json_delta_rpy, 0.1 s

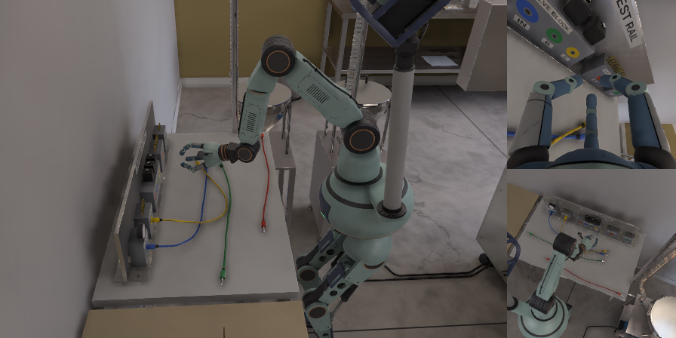R 564 -122 954, 88 -32 -34, -15 -89 43, 30, tips 0 -23 147, 19 11 147, -20 11 146. Base. Camera 437 1266 1856, -7 -82 -57, -100 7 2

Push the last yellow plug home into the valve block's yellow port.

{"arm": {"position": {"x": -9.8, "y": -6.8, "z": -1.0}, "rotation": {"roll": 0.9, "pitch": 1.3, "yaw": -3.7}}}
